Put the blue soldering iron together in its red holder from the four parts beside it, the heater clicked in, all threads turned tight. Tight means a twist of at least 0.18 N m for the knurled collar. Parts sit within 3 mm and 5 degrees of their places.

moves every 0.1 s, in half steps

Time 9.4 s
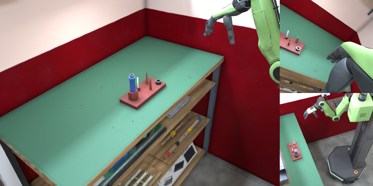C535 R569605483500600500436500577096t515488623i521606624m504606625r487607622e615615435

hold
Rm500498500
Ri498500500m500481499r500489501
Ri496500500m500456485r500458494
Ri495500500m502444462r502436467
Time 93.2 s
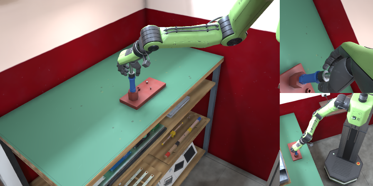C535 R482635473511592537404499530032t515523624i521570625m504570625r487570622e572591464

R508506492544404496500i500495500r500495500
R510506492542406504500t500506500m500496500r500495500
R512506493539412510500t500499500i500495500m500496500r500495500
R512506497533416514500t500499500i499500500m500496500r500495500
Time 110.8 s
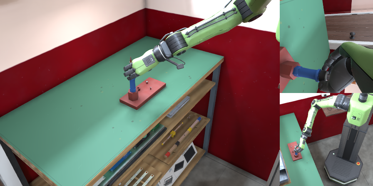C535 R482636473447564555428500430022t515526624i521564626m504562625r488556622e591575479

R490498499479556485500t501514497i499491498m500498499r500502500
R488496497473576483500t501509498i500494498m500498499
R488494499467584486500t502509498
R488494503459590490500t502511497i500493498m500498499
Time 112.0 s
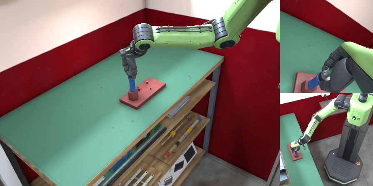C535 R482636474499600500459500591021t513527624i521564626m504562624r487558622e566591461

R506498504488544531500t500496500i500504500m500504500r500505500
R504500504495520514500t500496500i500504500m500504500r500504500
Rt501498500i500504500m500505500r500507500
Rr500509500
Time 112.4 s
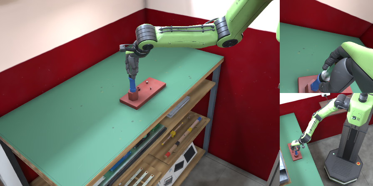C535 R482636474489599497472500596030t513523624i521569626m504568624r487565622e568591462

R500500500500500500500m500503501r500507500
Rt501500501
hold
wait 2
R502500498
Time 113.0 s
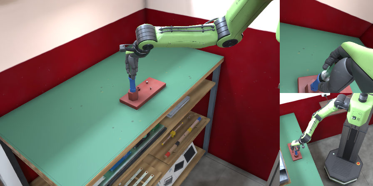C535 R482636474488599497473500596031t514523625i522570626m504570625r487570622e569591462

hold
hold
hold
R496498498507478484500
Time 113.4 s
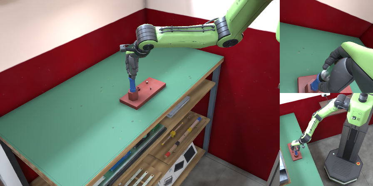C535 R482636474490599497470500596031t514523625i522570626m504570625r487570622e569591462

R494498496514452467500
R492500494518436463500
R494502494522426467500
R498500494527416473500
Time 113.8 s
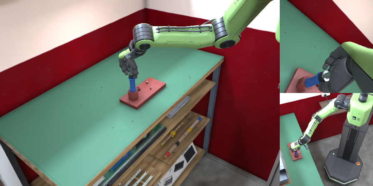C535 R481636474514598515427500569031t514523625i522570626m504570625r487570622e566591461

R502500492533408476500
R503502490537404482500
R503504488541404488500t501506500i499495500m500496500r500495500
R507506490544404496500t501507500i499494500m500495500r500494500
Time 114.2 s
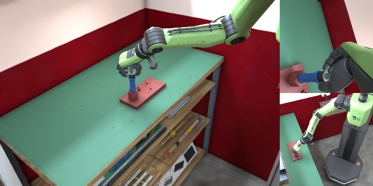C535 R482636473505589546401500511030t514524625i521570626m504569625r487570622e575590465

R510506492542408504500t501507500i500494500m500495500
R512506495539412510500t500506500i500494500m500495500r500494500
R514506497533416514500t499501499i500498499m500495500r500494500
R512508501525426517500i500499499m500495500r500494500
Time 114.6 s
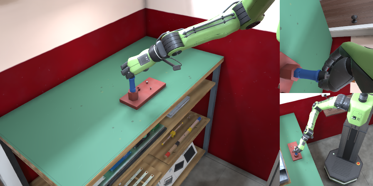C535 R482636473462571560415500447020t516528625i521564626m504563626r487562622e588581475

R508506504519442515500t500510497i500494498m500498499r500495500
R502502502502490502500t501518495i500491498m501498498
R496498498485540489500t501524493i499488497m501496497
R490496499475568483500t501522493
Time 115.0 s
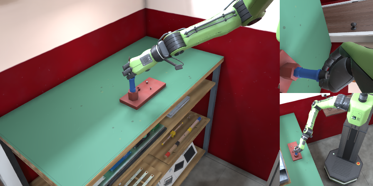C535 R483636473455568558421500439019t515530624i521564626m504564625r487557622e590578477

R488496501469580484500t502520494i499487496m500494497
R486496503463586488500
R488496507460590492500
R490496508456596500500
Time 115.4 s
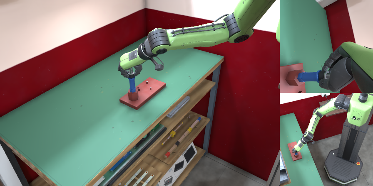C535 R482636473503588547400500507018t514530625i521563626m503563624r487557622e578589466

R493496510456598508500
R497496512461596516500
R501496512465594522500t504516495i499491497m501496499
R502496510471588525500t502505499i500497499m500499500
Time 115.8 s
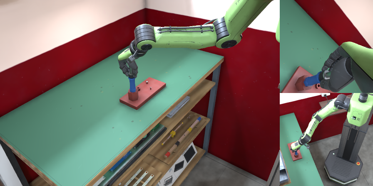C535 R482636473512599512430500572018t512530624i521563625m504564624r487557622e568591462

R504498510475580529500t501499500i500501500m500501500r500501500
R508498508480570535500t502498500i500503500m500502500r500503500
R508498506484556535500t502497500i500504500m500503500r500504500
R506498504491532522500t501496500i500504500m500504500r500505500
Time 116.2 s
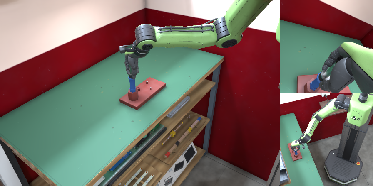C535 R482636474490599497471500596024t513527625i522566626m504566625r487560622e568591462

Rt501495500i499505500m500504500r500510500
Rt502497500i499503500r500510500
hold
R500500500502494496500t501500500m500501501
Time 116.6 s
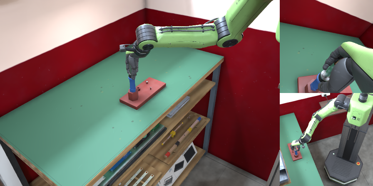C535 R482636474489599497472500596031t515523625i521570626m504569625r487570622e569591462

R496502498507472482500
R492502494516444465500
R492502492524422461500
R494502492528408465500
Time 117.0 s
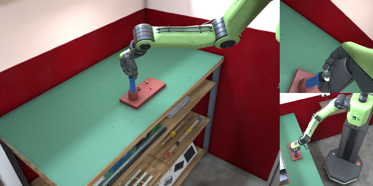C535 R481636474512599511432500573032t515523625i521570626m504570626r487571622e567591461

R500502492533404472500
R503502490537404478500
R503502490537412486500
R504504492532426492500t500506500i500495500m500495500r500495500
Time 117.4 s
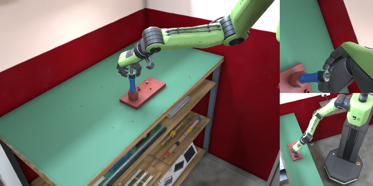C535 R482636473506589545401500513032t515523625i521570626m504570626r487570622e574591464

R504504494520458497500i500494500r500494500
R502502496506486500500t500506500i500494500m500494500r500494500
Rt500501500i500494500m500494500r500494500
Ri500499500m500494500r500494500
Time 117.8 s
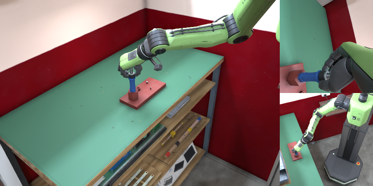C535 R482636473500586550400500500021t514527625i521564626m504563626r487563622e578590466

Rm500494499r500494500
Rt501507498i500495499m500498499r500494500
Rt502518495i500489497m501497498
R500500500498502500500t502520495i500489497m501496498
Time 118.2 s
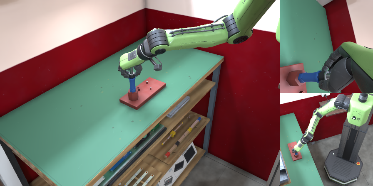C535 R482636473500587550400500501019t515528624i521563626m504562626r487556622e577590466

R498500500494514500500t502521494i499488496m501494498
R498500502488528501500t502521493i499487495m500493497
R496498504484538503500t503521493i499486495
R496498504482542503500t504522493
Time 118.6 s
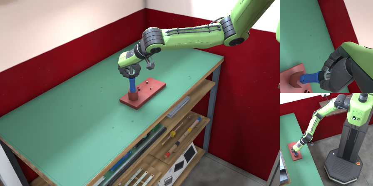C535 R482636473509591540403500523018t512529624i522562625m504561625r487556622e574591464

R498498506482544505500t506525491i499486495m500493497
R498498506482546507500t507528490i499485495m501492497
R500498506480550509500t508529489i498484495
R500498506483550511500i498484494
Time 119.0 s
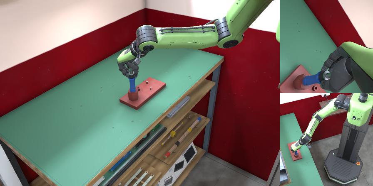C535 R481636473514597522417500556017t511529624i522561626m504562625r487556622e569591462

R502498506483550513500t509529489m500491496
R502498506485550515500t510529489
R504498506487546515500
R504498504489542515500
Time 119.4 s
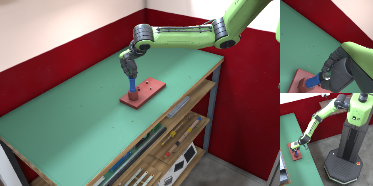C535 R481636474510599508438500579017t511529624i522562626m504561625r487556622e566591461

R504498502489538517500t512529489m501491497
R502498502491532516500
R502498502495520510500
hold
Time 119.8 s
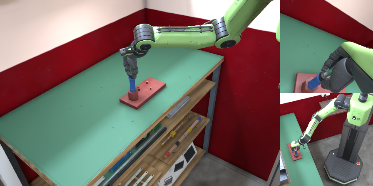C535 R482636474500600500458500591016t510530624i522562626m504561625r487556622e567591461

Rt514528489i498482493m500492497
hold
Rt511522493i499486495m500495498
Rt503508499i500495499m500498500
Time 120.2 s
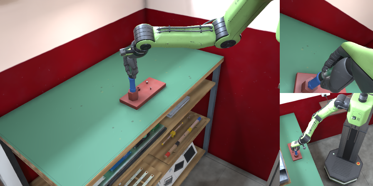C535 R482636474500600500458500591016t512530624i521562626m504560625r487556622e567591462

Rt499500500i501500500m501501500r500501500
Rt499498500i500502500m501503500r500503500
Rt500497500i500503500m501504500r500504500
Rt500496500i500504500m500504500r500505500
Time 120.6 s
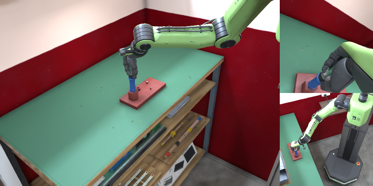C535 R482636474500600500458500591023t510527624i522565626m505564625r487559622e567591461

Rt503495499i500506499m500507500r500510499
Rt504497500r500510500
Ri499502500r500509500
hold
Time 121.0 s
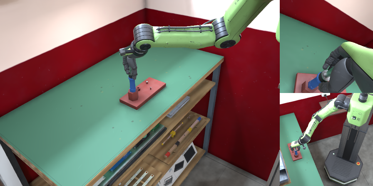C535 R482636474500600500458500591032t514523624i521570625m504570625r487570622e567591461

R500500498502496498500t501501500
R498500498507474488500
R496500496515450477500
R496500494521432473500
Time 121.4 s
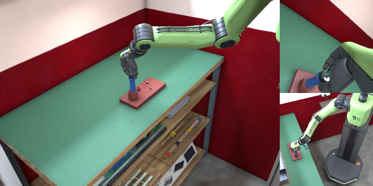C535 R482636474510599509436500577031t514524624i521570626m504570625r487571622e567591461

R496502492527420473500
R500502492531414478500
R503502490533416484500
R505502490532424490500
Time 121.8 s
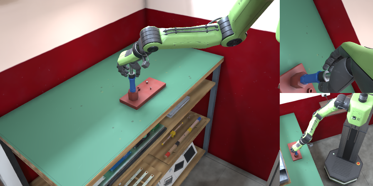C535 R482636473510591540403500524031t514524624i521570626m504570625r487571622e572591463

R504504492528436495500t501504500i500494499m500496500r500495500
R502504496516464497500t501505500r500494500
R500502498506488500500i500494500m500496500
Rt500499500i500496500m500496500r500494500
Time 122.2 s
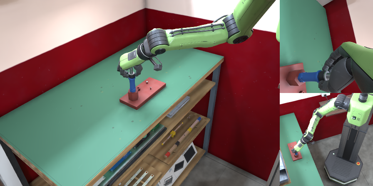C535 R482636473500586550400500500023t515527624i521564626m504566625r487565622e577590466

R500500498i500501500m500496500r500494500
Rm500496500r500494500
Rm500496500r500494500
Rm500495500r500494500
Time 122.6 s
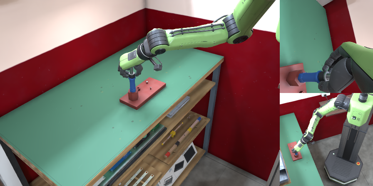C535 R482636473500586550400500500024t515525624i521565625m504562625r487559622e577590466

Rt501507499i500497500m500499500r500500499
Rt501516496i500492498m500498498
R500500500498504500500t501514497i500493498r500503500
R498500500494514500500t501513497i500494498m500496498
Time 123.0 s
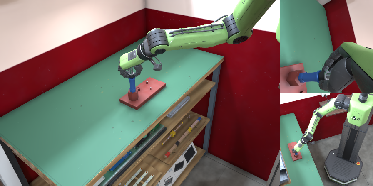C535 R482636473501587549400500503020t515528624i521563625m504563625r487559621e577590465

R498500502488528501500t501514496i500492498m500494498
R496498504484538503500t502517495i499491497m500493498
R496498504482542505500
R498498504482544505500t504519495i499490497m500493498r500498500
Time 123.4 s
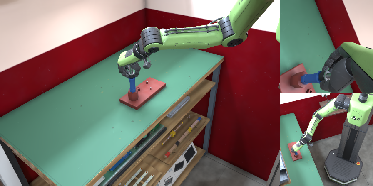C535 R481637473511593536405500531018t512529624i521562624m504562625r487559622e573591463

R498498506482546507500t506522493i500489497m500492497
R500498506482550509500t507525492i499488497m500491497
R502496506483550511500t509528490i499487496m501490496
R502498508483550513500t510527490
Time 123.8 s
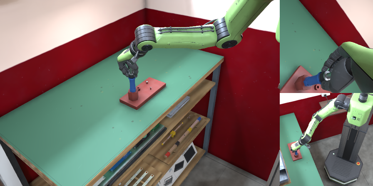C535 R481636473514598517422500563017t509529624i522560625m504562625r487557622e568592462

R504498508485548513500t512527490
R504498506487546515500
R504498504487544517500
R504498502489540517500t514526490i498486494
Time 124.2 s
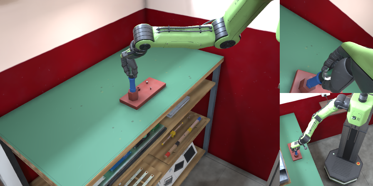C535 R482636474505600503448500585016t508530623i522562625m504561625r487557622e566591461

R502498502491532514500
R502498502494520508500t516526490i498485494
hold
hold
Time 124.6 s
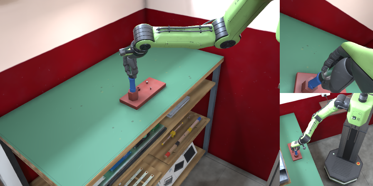C535 R482636474500600500458500591016t509530623i522562625m504561625r487557622e567591461

Rt517526490
hold
hold
Rt508514496i499492497m500495498
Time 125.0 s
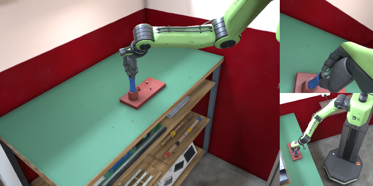C535 R482636474500600500458500591017t518530624i522562625m504561625r487557622e567591461

Rt493500499i501500500m500499500
Rt492499499i500502500m500501500r500502500
Rt494498500i500503500m500503500r500503500
Rt497498500i500504500m500504500r500505500
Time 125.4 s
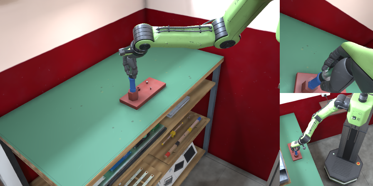C535 R482636474500600500458500591022t510527624i522565625m504564625r487559622e566591461

Rt500493500i500508500m500509500r500510500
Rt503488500i499513500m500514500r500515500
Rt504490500
Rr500512500
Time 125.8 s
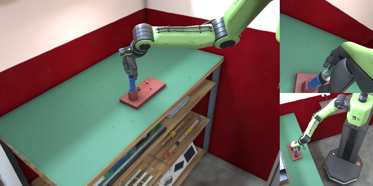C535 R482636474500600500458500591046t513516624i521577625m504577625r487574622e566591461

hold
Rt501499500
hold
R500484498502500504500
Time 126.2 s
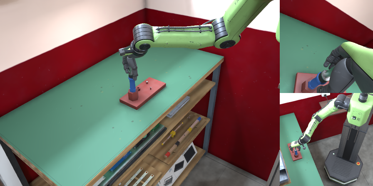C535 R482636474500600500458500591048t514515624i521578625m504578625r487579622e566591461

R502460498504500510500
R504440498507500514500
R504432498509500514500
R506434498505504516500
